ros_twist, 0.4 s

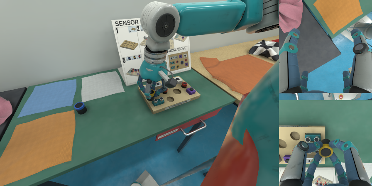R 316 -273 877, 0 0 -100, 90 43 0, 24, tips 0 -18 123, 19 0 123, 0 20 123, -19 0 123. L 459 233 1051, 0 -1 -100, -21 -98 1, 126, tips 0 73 123, 73 0 123, 0 -73 123, -73 0 123. Base. Head -42 44. Camera 137 -55 1143, 53 -48 -70, -67 -74 0

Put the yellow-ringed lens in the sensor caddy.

right_twist: {linear: {x: -0.064, y: -0.164, z: -0.004}, angular: {x: 0.00, y: 0.00, z: 0.00}}
right_gripper: {position: 0.010}
right_thumb: {thumb_x: 0.000, thumb_y: 0.000, thumb_z: 0.000}
right_index: {index_x: 0.000, index_y: 0.000, index_z: 0.000}
right_middle: {middle_x: 0.000, middle_y: 0.000, middle_z: 0.000}
right_ring: {ring_x: 0.000, ring_y: 0.000, ring_z: 0.000}
left_twist: {linear: {x: 0.000, y: 0.000, z: 0.000}, angular: {x: 0.00, y: 0.00, z: 0.00}}
left_gripper: {position: 0.126}
left_thumb: {thumb_x: 0.000, thumb_y: 0.000, thumb_z: 0.000}
left_index: {index_x: 0.000, index_y: 0.000, index_z: 0.000}
left_middle: {middle_x: 0.000, middle_y: 0.000, middle_z: 0.000}
left_ring: {ring_x: 0.000, ring_y: 0.000, ring_z: 0.000}
cmd_vel: {linear: {x: 0.000, y: 0.000}, angular: {z: 0.000}}
head: {pan: 0.00, tilt: 0.00}
